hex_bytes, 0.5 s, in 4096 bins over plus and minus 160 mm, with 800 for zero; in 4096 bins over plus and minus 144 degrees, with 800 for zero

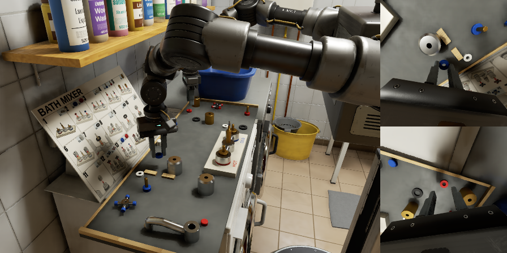R -3 489 1171, 1 100 0, -21 0 98, 38. L -103 487 750, 0 100 0, -94 0 -33, 22. Base. Camera 1407, 0 47 88, 100 1 0

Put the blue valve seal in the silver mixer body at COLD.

81C80A8C2800800800A6B72036476E800800800DE6800800800
